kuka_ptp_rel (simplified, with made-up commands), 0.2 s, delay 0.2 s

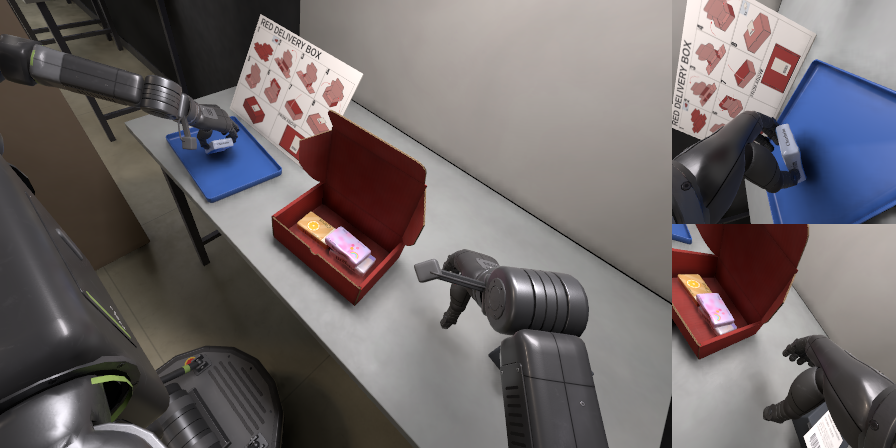R joints 75 70 -65 110 81 -64 10, 474 -291 164, 0 0 -100, 87 49 0, 84, tips 15 -3 124, 21 96 125, 4 96 125, -12 96 121, -28 97 106. L joints 90 81 -106 118 39 -53 38, 447 408 58, 9 36 -93, -97 24 0, 48, tips 15 -15 124, 21 -79 126, 4 -79 125, -12 -73 122, -27 -75 109. Torso joints 299. Base. Camera 130 -290 635, 50 38 -78, 71 -70 11

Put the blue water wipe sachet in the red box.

R: GRIP(84.0)
L: PTP_REL {A1 -1.71, A2 -1.17, A3 -0.39, A4 -0.07, A5 -2.57, A6 0.04, A7 2.64}
L: GRIP(47.2)
